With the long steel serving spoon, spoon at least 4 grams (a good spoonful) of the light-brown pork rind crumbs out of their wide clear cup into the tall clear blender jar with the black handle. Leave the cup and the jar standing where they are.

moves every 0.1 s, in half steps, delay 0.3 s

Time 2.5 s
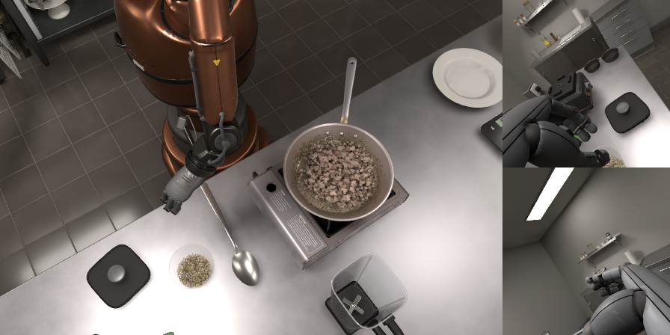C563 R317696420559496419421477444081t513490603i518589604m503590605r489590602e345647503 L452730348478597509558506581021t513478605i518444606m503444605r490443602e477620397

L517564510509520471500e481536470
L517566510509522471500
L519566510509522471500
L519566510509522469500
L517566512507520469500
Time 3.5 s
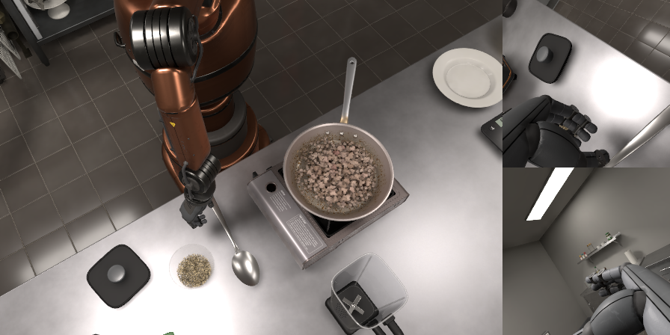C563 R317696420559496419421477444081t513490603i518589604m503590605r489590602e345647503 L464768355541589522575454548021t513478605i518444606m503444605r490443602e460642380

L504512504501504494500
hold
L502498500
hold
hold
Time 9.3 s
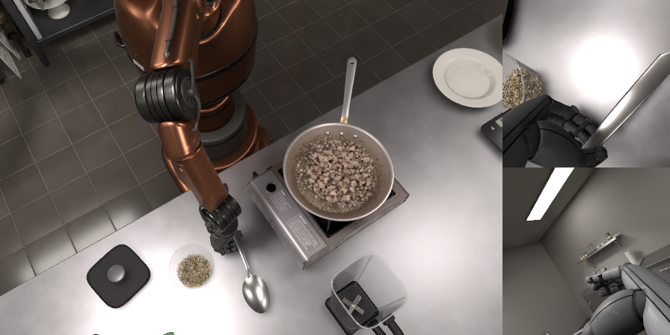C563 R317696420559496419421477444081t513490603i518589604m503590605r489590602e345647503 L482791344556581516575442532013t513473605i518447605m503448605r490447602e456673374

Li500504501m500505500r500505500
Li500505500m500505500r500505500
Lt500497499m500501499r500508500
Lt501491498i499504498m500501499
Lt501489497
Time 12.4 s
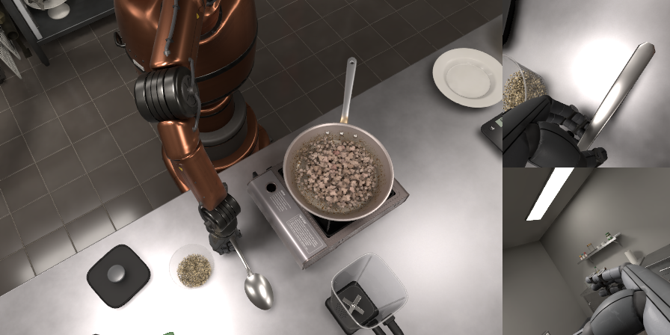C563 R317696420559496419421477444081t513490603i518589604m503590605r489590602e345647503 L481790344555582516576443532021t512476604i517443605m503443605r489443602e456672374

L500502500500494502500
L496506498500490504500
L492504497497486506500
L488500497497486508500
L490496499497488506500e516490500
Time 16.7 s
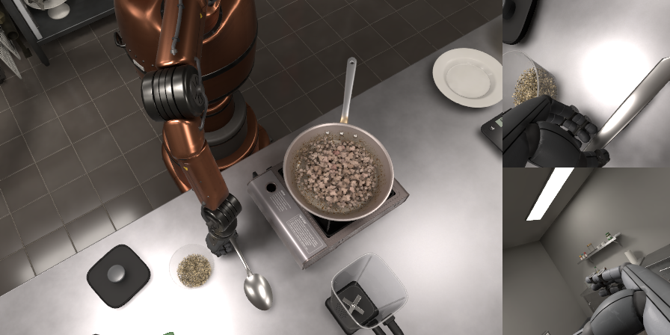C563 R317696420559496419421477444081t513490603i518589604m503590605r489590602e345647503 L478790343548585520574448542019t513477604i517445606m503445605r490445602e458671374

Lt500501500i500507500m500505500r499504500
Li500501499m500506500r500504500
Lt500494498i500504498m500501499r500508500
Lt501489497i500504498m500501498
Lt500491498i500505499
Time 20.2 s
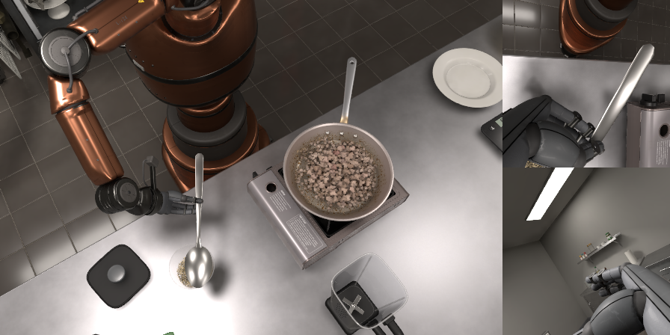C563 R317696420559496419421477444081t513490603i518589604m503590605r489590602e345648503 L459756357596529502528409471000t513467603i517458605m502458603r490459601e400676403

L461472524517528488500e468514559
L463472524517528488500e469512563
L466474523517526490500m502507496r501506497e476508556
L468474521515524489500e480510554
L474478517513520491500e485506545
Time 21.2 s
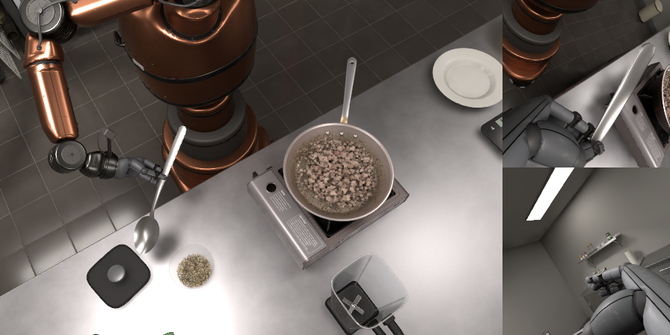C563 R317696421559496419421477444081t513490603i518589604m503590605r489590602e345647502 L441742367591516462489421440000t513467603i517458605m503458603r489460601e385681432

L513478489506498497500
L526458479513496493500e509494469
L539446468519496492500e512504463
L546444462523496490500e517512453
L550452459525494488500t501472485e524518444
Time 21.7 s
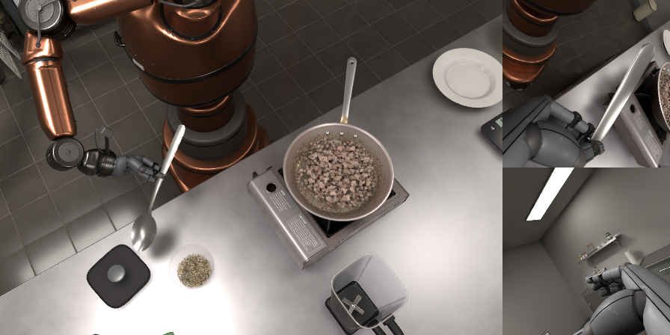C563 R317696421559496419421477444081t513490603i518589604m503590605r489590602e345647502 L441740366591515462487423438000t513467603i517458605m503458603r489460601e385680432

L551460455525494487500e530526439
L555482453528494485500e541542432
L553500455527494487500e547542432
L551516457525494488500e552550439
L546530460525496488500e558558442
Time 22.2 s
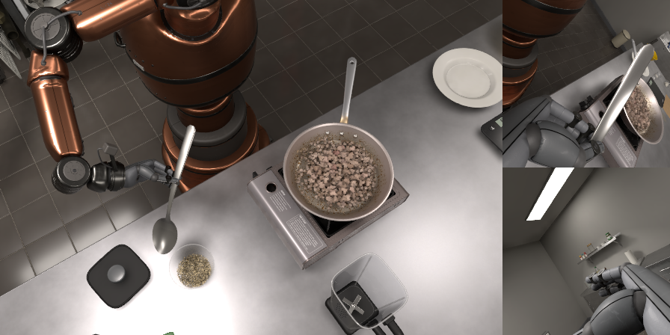C563 R317696421559496419421477444081t513490603i518589604m503590605r489590602e345648503 L453727356594514469483440422000t513467603i517458605m503458603r489460601e391683418

L526542466523500490500
L505548472519504492500
L494552477517504492500
L494552481515504493500
L499550492506502499500
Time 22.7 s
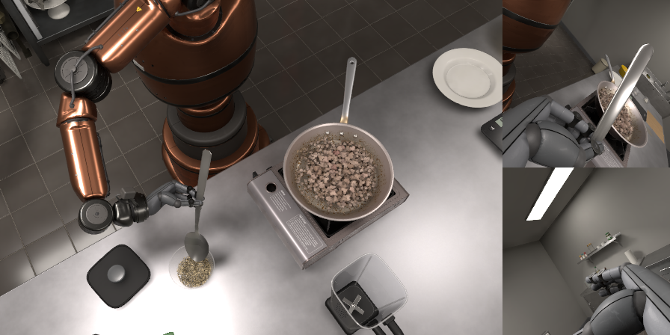C563 R317696420559496419421477444081t513490603i518589604m503590605r489590602e345647503 L465733345597510476482462409000t513467603i517458605m503458603r489460601e405697402

L503548506496500504500
L504540521483496506500
L505532529477494508500
L505526529473494509500
L505526527473494511500
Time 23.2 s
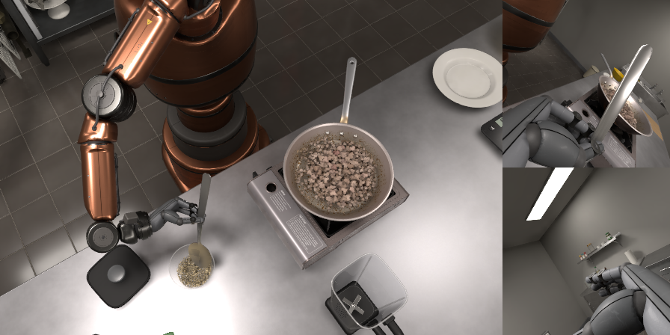C563 R318696420559496419421477444081t513490603i518589604m503590605r489590602e345647503 L464746342596509475478471407000t513467603i517458605m503459603r489461601e416706396

L506528525473494511500
L504528522473494509500
L502530522473494509500e478494520
L502532520473494509500
L502534516473494507500
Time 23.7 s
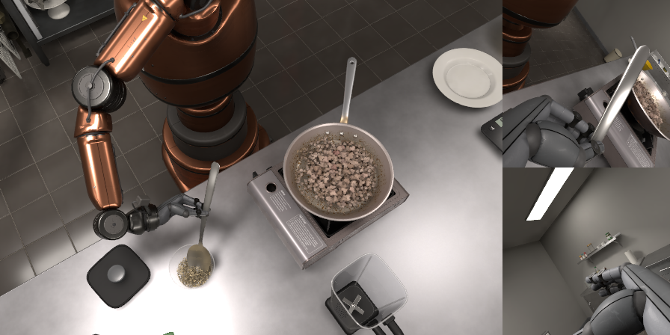C563 R317696420559496419421477444081t513490603i518589604m503590605r489590602e345647503 L466755349597511478487448416000t513467603i517457605m503459603r489461601e409706403

L501536514473494507500
L499536510471494507500t500472485i499519489m501507495
L495534508471494507500
L495526510473494507500e489496513
L495520512473494507500e483482512
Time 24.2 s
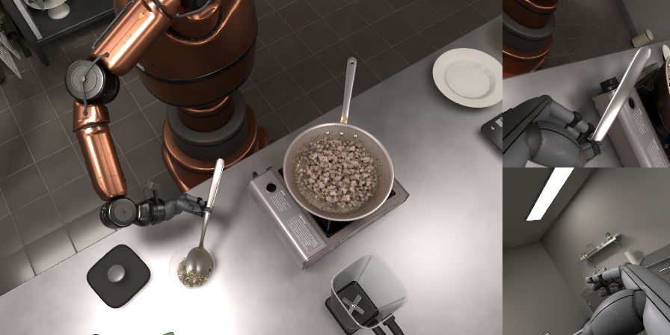C563 R317696420559496419421477444081t513490603i518589604m503590605r489590602e345647503 L466764354597513481496428431000t513467603i517457605m503459603r489461601e404706408

L497516514471494507500e481480512
L496516516471494505500e480482516
L494518516473494505500e484490518
L495520514473494505500e486494519
L495520514471494505500e486494517
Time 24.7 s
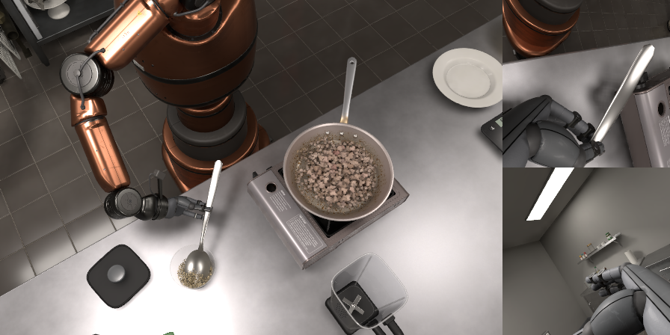C563 R317696420559496419421477444081t513490603i518589604m503590605r489590602e345648503 L465771357597514483504412453000t513468604i517458604m506459602r489461601e401704412

L493520511469494505500e486498521
L493522511467492505500t501471484i499517490r502505498e488500523
L493524511465492505500e490502523
L495520510467496505500e490504521
L497518508470500503500i499516491m498508495e489506525
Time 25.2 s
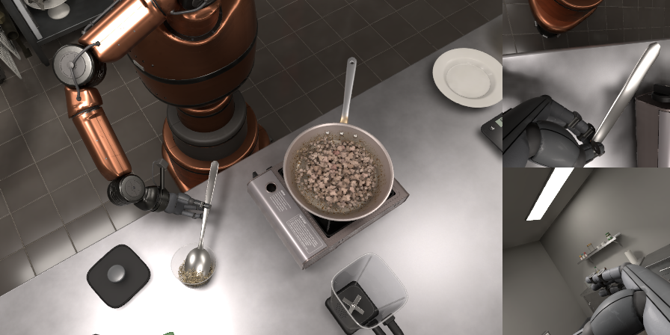C563 R317696420559496419421477444081t513490603i518589604m503590605r489590602e345648503 L463777361598514485510403478000t513468604i517459604m506459602r489460601e397703417

L499512506474500503500e492506519
L502506504480500502500e493498513
L502502502488500501500
hold
hold
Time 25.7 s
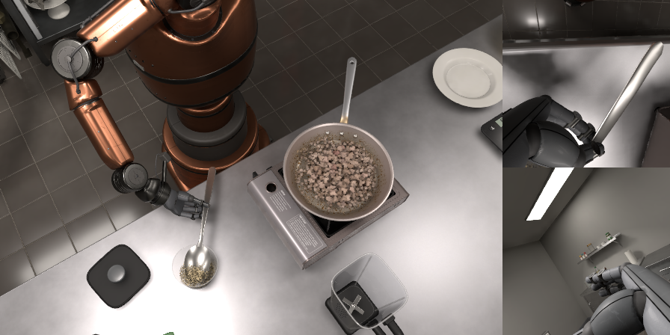C563 R317696420559496419421477444081t513490603i518589604m503590605r489590602e345647503 L462782363598513484514401507000t512469604i517459604m506459602r490460602e394704423

Lt502470484i499515492r501507496
hold
hold
hold
Lt503470484m498509495r503508496
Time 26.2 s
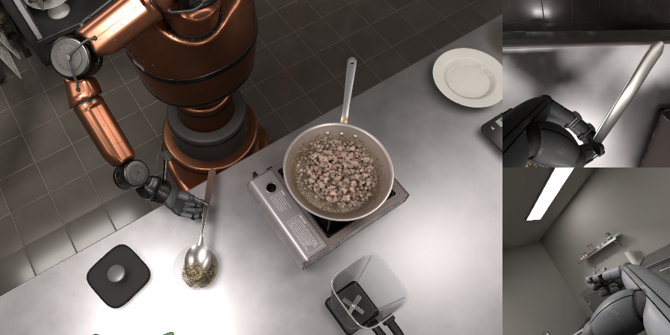C563 R317696420559496419421477444081t513490603i518589604m503590605r489590602e345647503 L462782363598512484514402512000t513469604i517459604m506459602r489460602e393704424

hold
hold
Lm500506497r502506497
Lm500504498r501505497
hold
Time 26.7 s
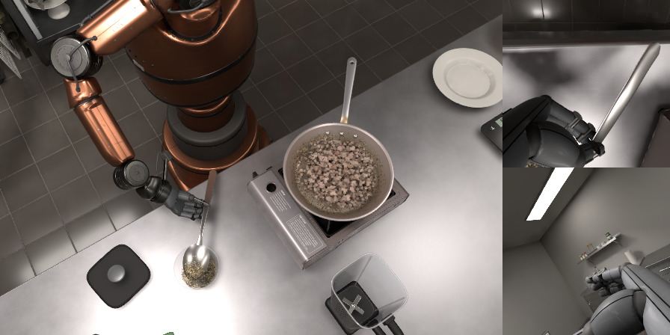C563 R317696420559496419421477444081t513490603i518589604m503590605r489590602e345647503 L462782363598512484514402512000t513469604i517459604m504459602r490461601e393704424

hold
hold
hold
hold
hold
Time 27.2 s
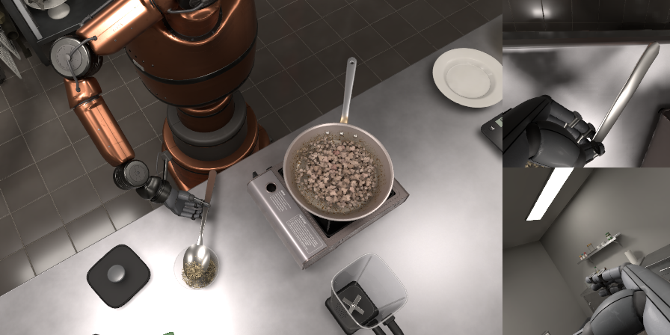C563 R317696420559496419421477444081t513490603i518589604m503590605r489590602e345647503 L462782363598512484514402512000t513468604i517459604m503459603r490460601e393704424

L500496500
L502478500
L504454500
L506432501
L506416499
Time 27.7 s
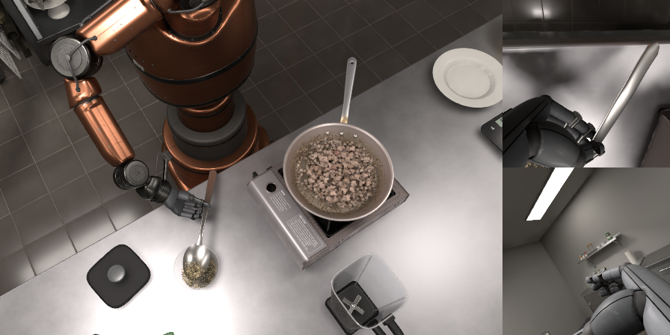C563 R317696420559496419421477444081t513490603i518589604m503590605r489590602e345647503 L462782363598512484514402512000t513468604i517459604m503459603r490460601e393703424

L506410499498500500500e484426498
L510406499
L516406498
L527408495500502498500
L541416492500504498500
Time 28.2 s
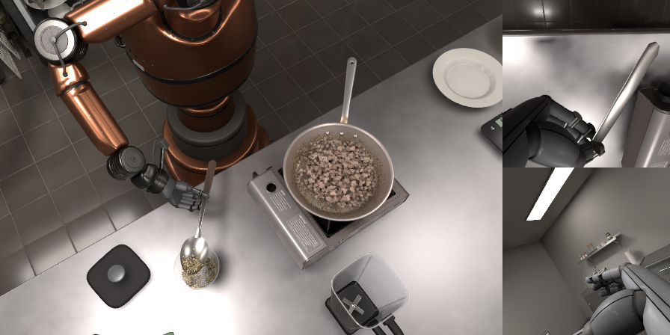C563 R317696420559496419421477444081t513490603i518589604m503590605r489590602e345647503 L463764363598512483514402512000t513468604i517459604m503459603r490460601e389688424

L556426488498504498500
L570440485498504498500
L580454482498506496500e538444444
L586468481498506496500
L590478481498506498500
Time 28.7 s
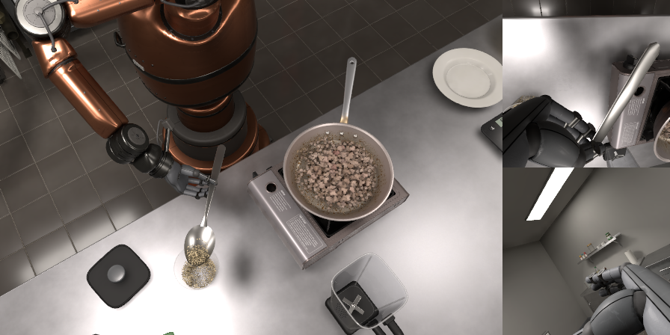C563 R317696421559496419421477444081t513490603i518589604m503590605r489590602e345647503 L472741361598511481514402512000t513468604i517459604m503459603r490460601e390669420

L590484481498506498500
L592486481498506498500
L592490481498506496500
L593494479498508496500
L593498479498508498500e604464442
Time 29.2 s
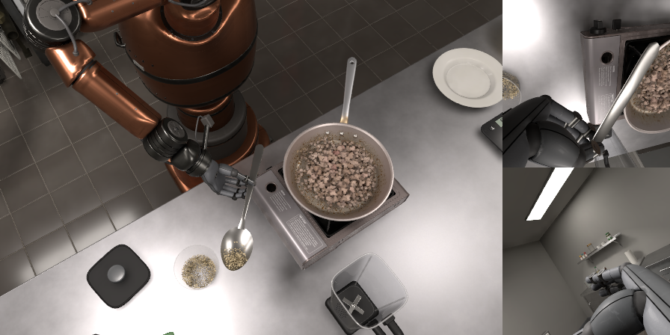C563 R317696420559496419421477444081t513490603i518589604m503590605r489590602e345647503 L495732356597509476512401512000t513468604i517459604m503459603r490460601e404656402

L595498479496506498500e618464448
L594500481496506498500
L592504481498508498500
L593506479498508498500e617488474
L591506479498506498500e620488484
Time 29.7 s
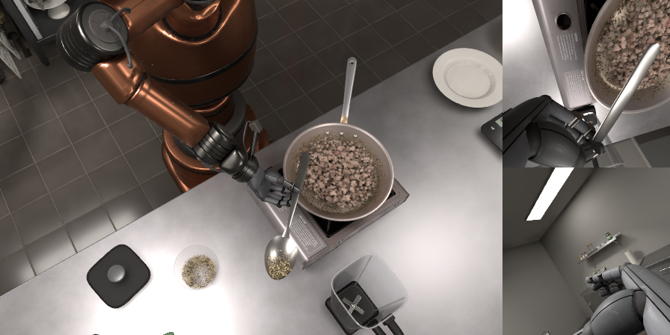C563 R317696420559496419421477444081t513490603i518589604m503590605r489590602e345647503 L521731350595505470509401513000t513468604i517459604m503459603r490460601e430647386

L592504481498506498500e617494492
L594506481498508498500e613500499
L590506481498508498500e610504505
L588504483498506498500e605506513
L578504484498506498500e593510515
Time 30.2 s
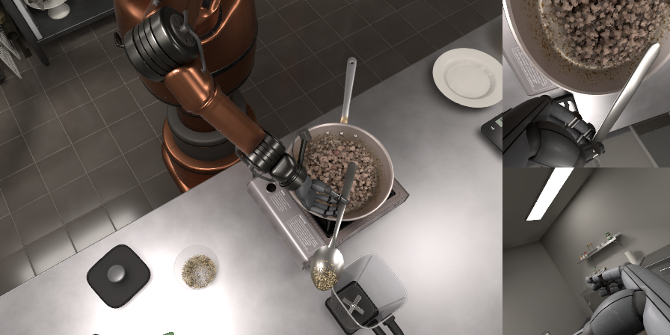C563 R317696420559496419421477443081t513490603i518589604m503590605r489590602e345648503 L546732344593502464507401513000t513468604i517459604m503459603r490460601e461645379

L566504487e575512516
L539500494i499514492m501505497e543504512
hold
L498498500500502500500
hold
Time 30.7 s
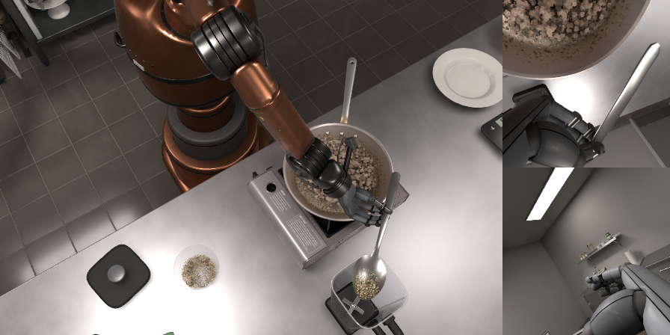C563 R318695420559496419421477444081t513490603i518589604m503590605r489590602e345647503 L568733339591499459505401514000t513468604i517459604m503459603r490460601e486647382

hold
hold
L502488504510500497500
L503476506521500492500t502471484i499515492m501506496
L506468501527504489500
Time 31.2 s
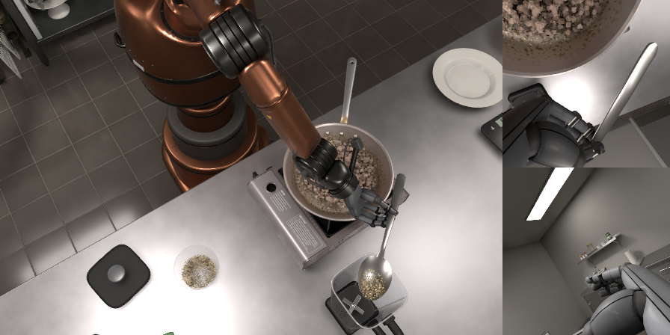C563 R317696420559496419421477444081t513490603i518589604m503590605r489590602e345647503 L569733339591499459505401514000t513468604i517458604m503459603r490460601e488647383

L509466495529508487500
L513464491530510485500i499514493m500508495
L515464489530512485500
L512464485530512485500m500507496
L510466481530512483500i499516492m502503499
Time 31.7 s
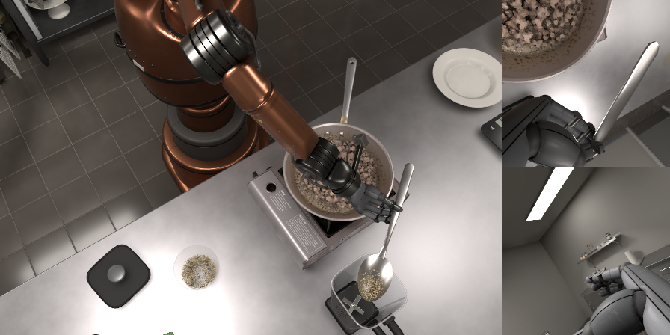C563 R317696420559496419421477444081t513490603i518589604m503590605r489590602e345647503 L571728339590501456498400494000t513468604i518458604m505459603r490460601e479648380

L506466477528512481500
L504466476528512481500m501505497
L503466474528512481500i498515492m501507496
L501468472528512481500
L497470470526512481500i498514493
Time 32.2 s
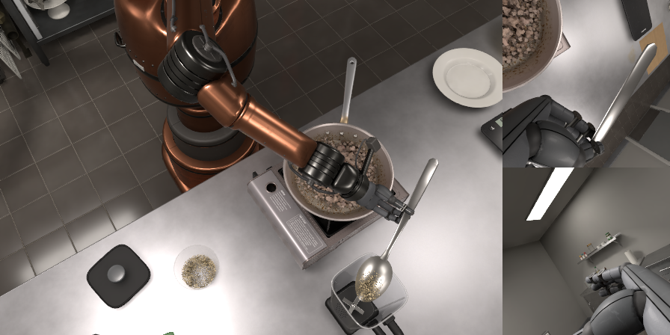C563 R317696420559496419421477444081t513490603i518589604m503590605r489590602e345647503 L574718334584501446481407468000t513468604i518458605m503458603r490460601e468656376

L493472469526512479500e472550495
L491474469526512479500e476554496
L487476467526512479500m500508495e480550498
Re500502500 L485476466525512476500e482550500
L483476466525514476500e486548501
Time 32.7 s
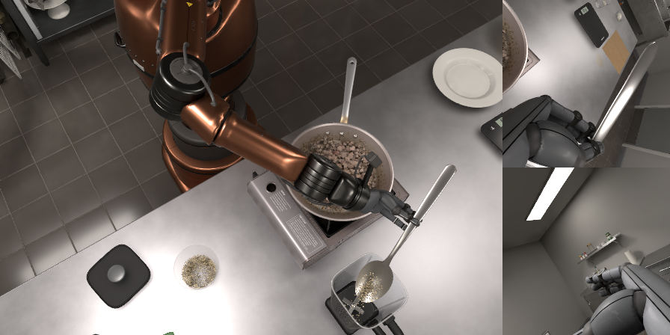C563 R318696420559496419421477444081t513490603i518589604m503590605r489590602e345647503 L573710326578502437460424449000t513468604i518458605m504459603r490460601e461668374

L479478466525514476500i498515492m500507496e483544504
L477480466523512476500
L475484465521512476500m501506497
L473486469521510476500i498514493m501504498
L475488473518510478500
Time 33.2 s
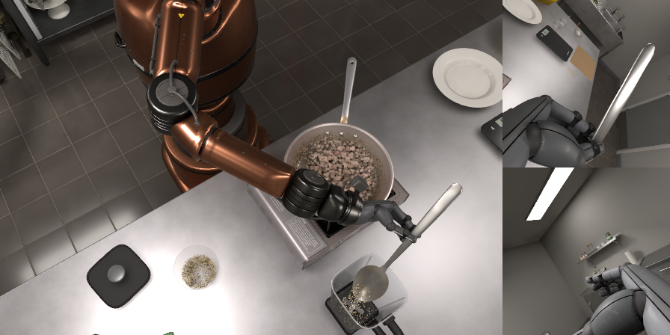C563 R317696420559496419421477444081t513490603i518589604m503590605r489590602e345647503 L568704316570503429440449439000t513468604i518458605m503459602r490461601e456681374

L478492478514508481500m500507496e495540508
L487496487509504491500i498515492m501506497e497530508
Lm501505497e500510502
hold
hold
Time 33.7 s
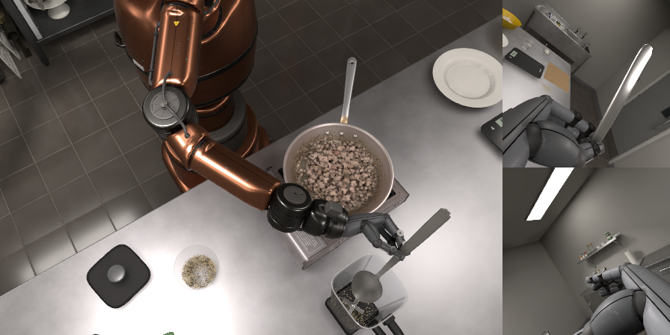C563 R317696420559496419421477444081t513490603i518589604m503590605r489590602e345647503 L561701308564502423426474438000t513468604i518457605m503459603r490461601e454692376

hold
hold
L502498502
hold
hold
